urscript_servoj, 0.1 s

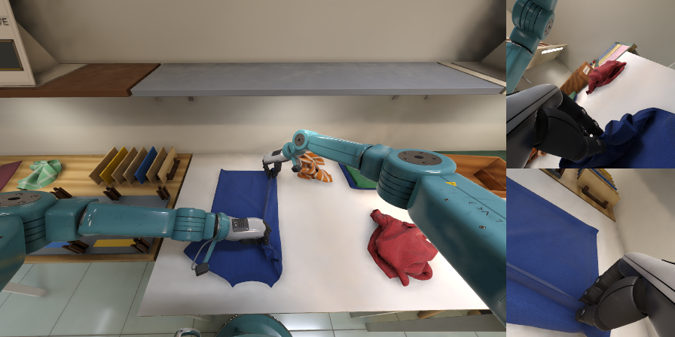R joints 83 16 -98 48 112 -43 -43, 629 -85 815, -2 -2 -100, 47 88 -3, 0, tips 15 39 125, 21 51 126, 5 50 126. L joints 73 38 -105 118 33 -16 27, 350 -33 841, 7 -39 -92, -16 90 -40, 0, tips 15 -39 125, 22 -53 126, 3 -48 126. Torso joints 283. Base. Head -1 46. Camera 158 -1 1340, 70 -1 -72, -2 -100 0
servoj([1.4560, 0.2861, -1.7026, 0.8310, 1.9534, -0.7475, -0.7571]) # right
rq_move(255) # right
set_thumb([0.015, 0.039, 0.125]) # right
set_index([0.021, 0.051, 0.126]) # right
set_middle([0.005, 0.050, 0.126]) # right
servoj([1.2787, 0.6590, -1.8264, 2.0640, 0.5746, -0.2757, 0.4741]) # left
rq_move(255) # left
set_thumb([0.015, -0.039, 0.125]) # left
set_index([0.022, -0.053, 0.126]) # left
set_middle([0.003, -0.048, 0.126]) # left
set_torso([0.283])
set_base([0.000, 0.000, 0.0000])
set_head([-0.0172, 0.8005])

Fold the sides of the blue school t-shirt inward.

servoj([1.4553, 0.2436, -1.7203, 0.7781, 1.9396, -0.7679, -0.7375]) # right
set_thumb([0.019, 0.073, 0.109]) # right
set_index([0.019, 0.030, 0.115]) # right
set_middle([0.005, 0.038, 0.119]) # right
servoj([1.2019, 0.7018, -1.8247, 2.0085, 0.5254, -0.1444, 0.4372]) # left
set_thumb([0.019, -0.074, 0.108]) # left
set_index([0.019, -0.030, 0.115]) # left
set_middle([0.005, -0.036, 0.119]) # left
